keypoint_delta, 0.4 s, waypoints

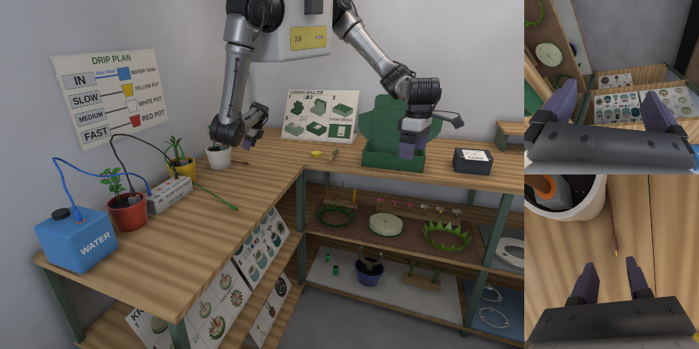R -93 446 1326, -34 93 16, 44 0 90, 42. L 435 330 840, 0 100 0, -70 0 -71, 94. Camera 551, -3 41 91, 100 6 0

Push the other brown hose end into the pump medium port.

R468531542555518450575518490 L500500500499500500499500500
